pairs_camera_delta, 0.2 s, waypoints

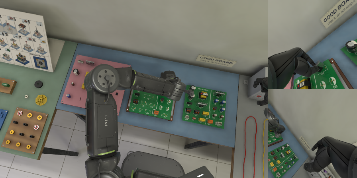R 400 16 684, 0 32 95, -4 -95 32, 29, tips 13 10 104, 12 68 105, 6 37 63, -8 34 56, -18 32 50. L 163 -29 1005, -5 33 94, -4 94 -34, 0, tips 17 -31 104, 14 -47 105, 5 -37 53, -8 -36 47, -18 -35 43. Base. Camera 1009, 0 -32 -95

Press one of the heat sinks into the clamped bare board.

R: position x=+0 y=+0 z=+0 rotation rx=+0.0 ry=+0.1 rz=+0.0 grip=+1 thumb thumb_x=+0 thumb_y=+0 thumb_z=+0 index index_x=+0 index_y=+0 index_z=+0 middle middle_x=+0 middle_y=+0 middle_z=+0 ring ring_x=+0 ring_y=+0 ring_z=-1 little little_x=+0 little_y=+0 little_z=+0 | L: position x=-1 y=+0 z=+1 rotation rx=-0.3 ry=+1.0 rz=+3.1 thumb thumb_x=+2 thumb_y=-24 thumb_z=-12 index index_x=+5 index_y=+23 index_z=-12 middle middle_x=+0 middle_y=+0 middle_z=+1 ring ring_x=+0 ring_y=+0 ring_z=+0 little little_x=+0 little_y=+0 little_z=+0 | base forward=+0 left=+0 turn_left=+0.0
